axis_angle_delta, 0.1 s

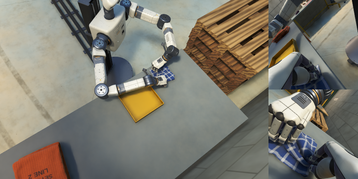R 585 -197 832, 13 15 -98, 63 75 20, 0, tips 15 40 124, 23 52 126, 4 44 124, -12 47 122, -28 49 109. L 488 -93 827, -4 -6 -100, 64 76 -7, 0, tips 15 -43 125, 23 -53 126, 5 -50 127, -13 -47 122, -28 -49 109. Base. Camera 613 -823 2006, -15 37 -91, 91 42 2

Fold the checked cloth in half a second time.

right position: 0.0 -0.1 -0.1; rotation: 0.98 0.15 0.10 0.3; thumb: 0.2 1.7 -0.7; index: -0.3 -1.2 -0.5; middle: 0.0 -0.1 -0.1; ring: 0.0 0.1 0.0; little: 0.0 0.0 0.0
left position: 0.0 0.0 -0.1; thumb: 0.1 -2.3 -0.8; index: -0.2 1.3 -0.5; middle: 0.0 0.8 -0.4; ring: 0.0 0.0 0.0; little: 0.0 0.0 0.0
base: 0.0 0.0 0.0
